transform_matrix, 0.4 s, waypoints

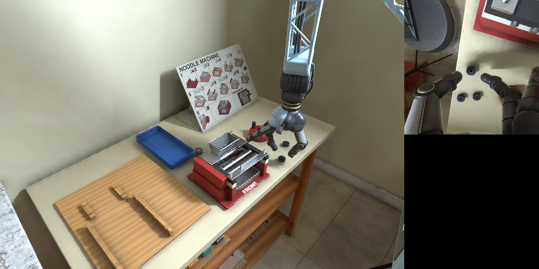R 513 -205 60, -1 0 -100, 100 0 -1, 41, tips 0 -33 176, 30 125 157, 0 31 178, -30 124 157. Base. Camera 275 586 697, 50 -64 -59, -80 -60 -3
matrix: -0.001 1.000 -0.009 0.513 1.000 0.001 0.001 -0.205 0.001 -0.009 -1.000 0.060; gripper: 0.041; thumb: 0.000 -0.033 0.176; index: 0.030 0.125 0.157; middle: 0.000 0.031 0.178; ring: -0.030 0.124 0.157
base: 0.000 0.000 0.000

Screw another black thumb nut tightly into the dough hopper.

matrix: -0.007 1.000 -0.007 0.513 1.000 0.007 -0.004 -0.209 -0.004 -0.007 -1.000 0.020
